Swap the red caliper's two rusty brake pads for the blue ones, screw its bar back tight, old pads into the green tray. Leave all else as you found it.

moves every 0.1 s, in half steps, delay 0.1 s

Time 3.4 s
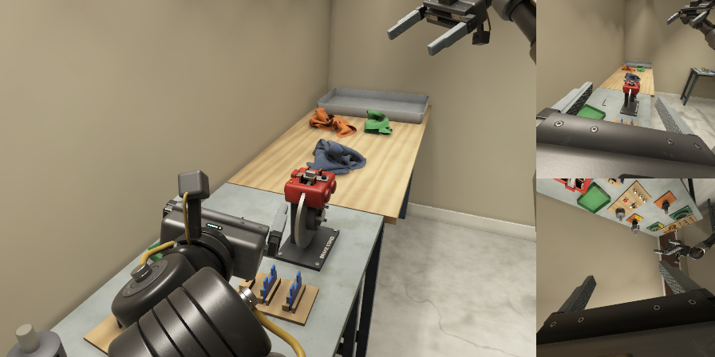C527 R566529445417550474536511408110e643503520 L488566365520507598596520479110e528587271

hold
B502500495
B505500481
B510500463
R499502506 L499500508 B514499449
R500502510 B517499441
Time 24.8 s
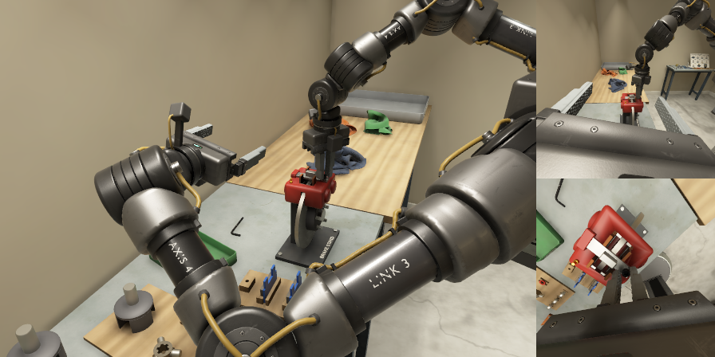C527 R532614470500600500588500548017e591514476 L482567419548507587585520451110e493587318

R500500500500598500500
R500500500500598500500
R502500500500598500500
R502500500500600500500
R502500500500598500500
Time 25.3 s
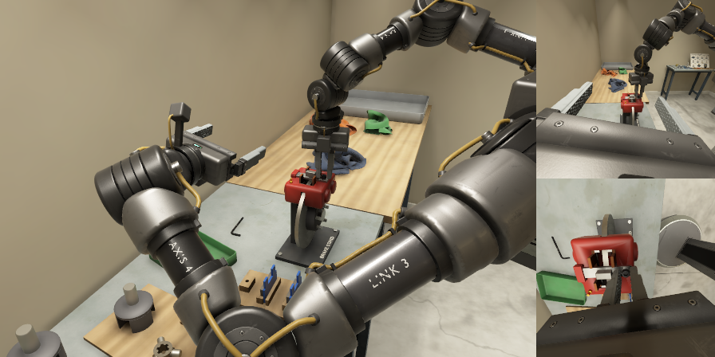C527 R532614470500600500594500465017e590521481 L482567419549507587585520451110e493587318

R500500500500600500500
R500500500500598500500
R500500500500600500500
R500500500500600500500e501508506
R502500500500598500500e500498500
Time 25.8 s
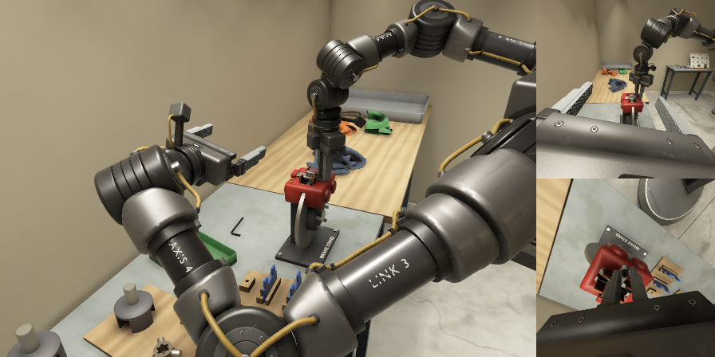C527 R532614470500600500526500404017e590528485 L482567419549507587585520451110e493587318

R502498500500600500500e500498500
R500500500500600500500e500500500
R500500500500598500500e500496498
R500500500500598500500
R500500500500600500500e500500500
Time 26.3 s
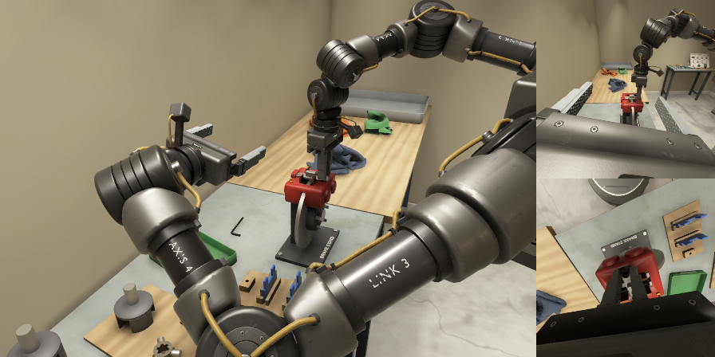C527 R532614470500600499438500422017e590527485 L482567419549507587585520451110e493587318

R502500500500600500500e500496498
R502498500500600500500e500498500
R500500500500602500500e500500500
R500500502500600500500e498504500
R500500500500592500500e500498498
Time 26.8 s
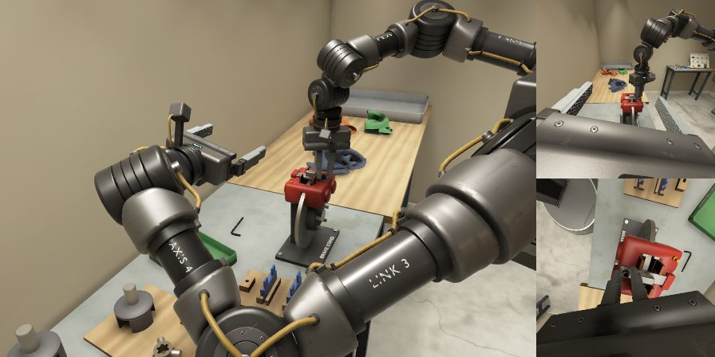C527 R532614470500600500400500505017e590527485 L482566419549507587585520451110e493587318

R500500500500558500500
R502498500500520500500
hold
R500500500500500500483
R500500500
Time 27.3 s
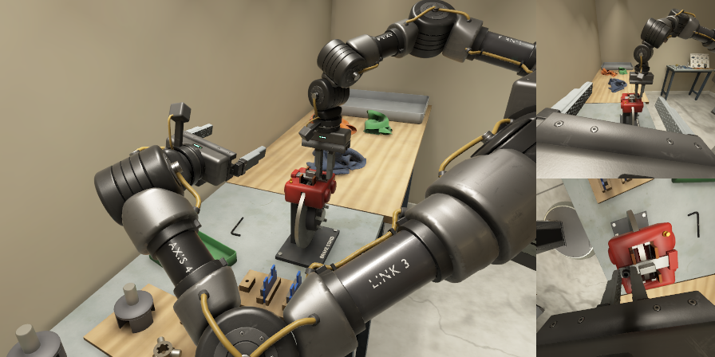C527 R532614470500600500412500547017e590527485 L482567419549507587585520451110e493587318

hold
hold
hold
hold
hold
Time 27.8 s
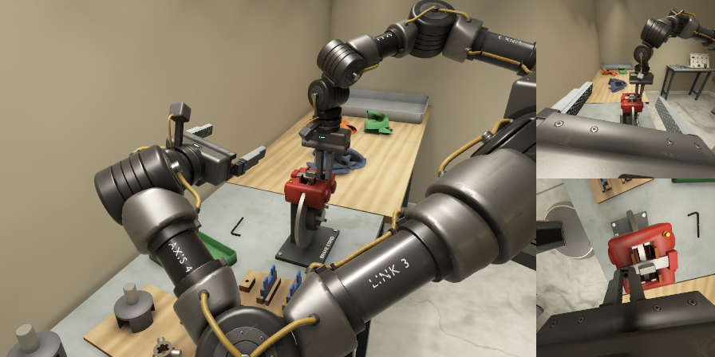C527 R532614470500600500412500547012e590527485 L482567419549507587585520451110e493587318

hold
R500500500500492500500
R500500500500458500500
R500500500500420500500
R500500500500402500500e502472486
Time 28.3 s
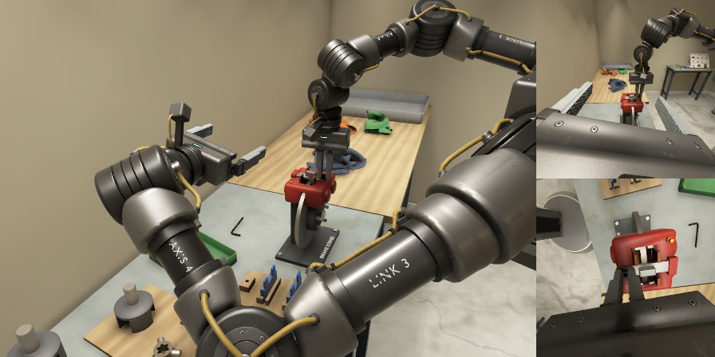C527 R532614470500600500404500527010e590527485 L482566419549507587585520451110e493587318

R500500500500400500500
R500500500500398500500
R500500500500400500500
R500500500500400500500e501488492
R500500500500400500500e500498498
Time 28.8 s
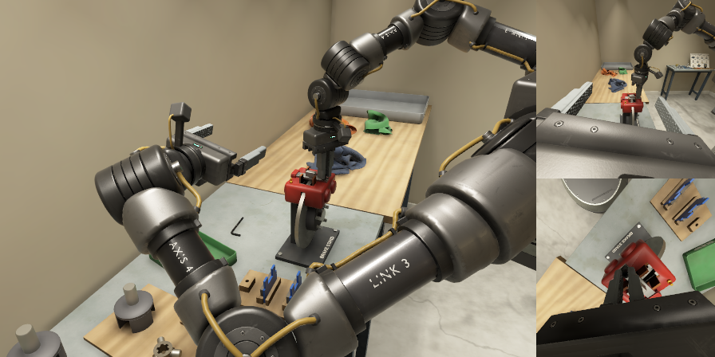C527 R532614470500600499422500437010e591520481 L482566419549507587585520451110e493587318

R500500500500398500500e500502500
R500500500500400500500
R500500500500400500500e500498498
R500500500500400500500e498504502
R500500500500400500500e500502502
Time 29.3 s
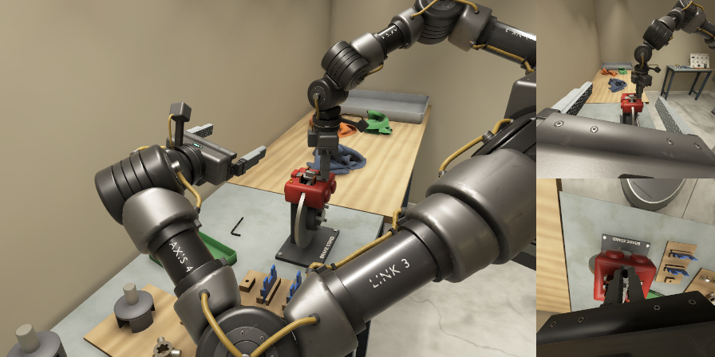C527 R532614470501600500507500400010e590519480 L482566419549507587585520451110e493587318

R500500498500400500500e500500500
R500500498500398500500e500502500
R500500498500398500500e500502502
R500500498498398500500e500502502
R500500498498398500500e500500500
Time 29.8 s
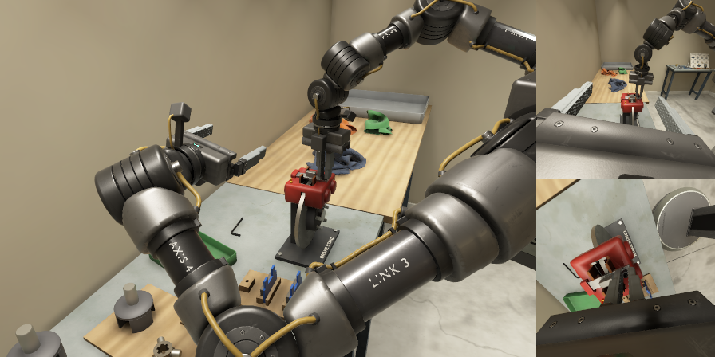C527 R532614470500600500585500448010e590519480 L482566419549507587585520451110e493587318

R500500498500398500500e500502500
R500500498500398500500
R500500498500398500500
R500500498500406500500
R502500498500440500500
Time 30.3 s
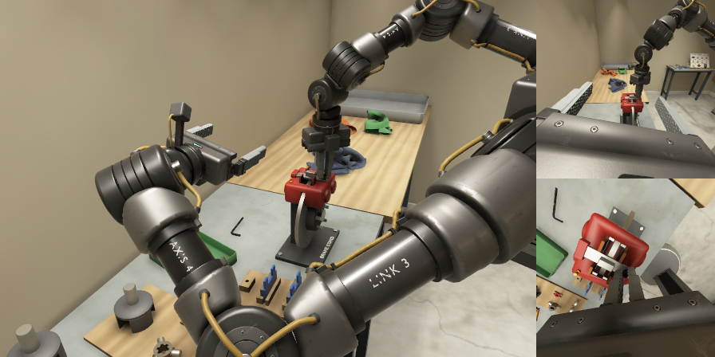C527 R532614470500600500592500539010e591517479 L482566419549507587585520451110e493587318

hold
hold
hold
R502500498500500498510
R502500498500500498506
hold
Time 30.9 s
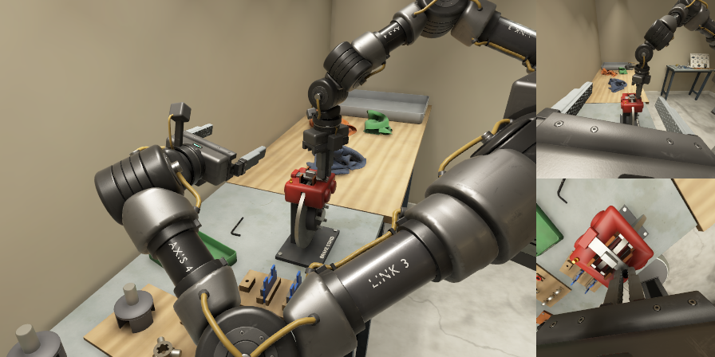C527 R532614470500600501583500555010e591515477 L482567419549507587585520451110e493587318

hold
R500500502500510500500
R500500502500544500500
R500500502500582500500
R500500500500600500500
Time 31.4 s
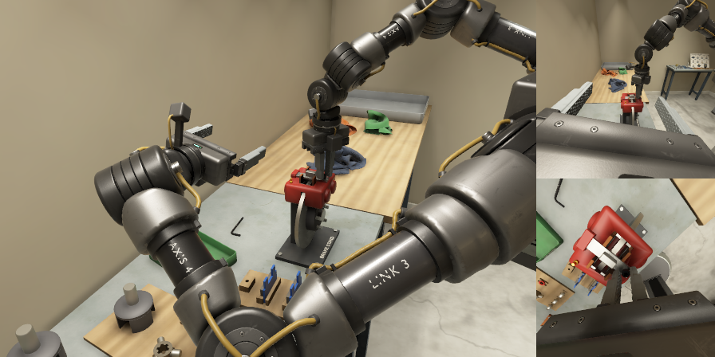C527 R532614470500600500590499543016e590516478 L482567419549507587585520451110e493587318

R500500500500600502500
R502500500500600500500
R502500500500602500500
R500500500500602500500
R500500500500600500500
